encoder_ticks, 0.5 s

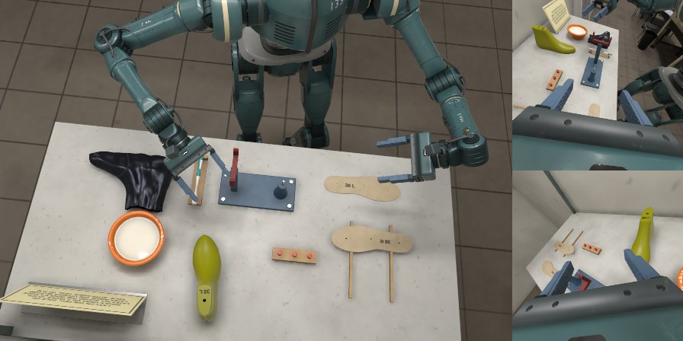R joints -15 67 15 122 -97 41 0, 468 -311 249, 73 48 -49, 44 -87 -20, 93. L joints 54 30 -26 80 -75 101 -60, 493 127 302, -21 -83 -52, -97 23 2, 85. Torso joints 442. Base. Camera 865 -302 1346, -35 10 -93, 17 98 4
1883,2810,2218,3439,942,2516,2045,93,2661,2386,1754,2963,1200,3198,1366,85,442,0,0,2048

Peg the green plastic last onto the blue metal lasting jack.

2271,2714,1894,3306,659,2701,2239,90,2682,2366,1734,2937,1177,3202,1339,85,443,0,0,2048
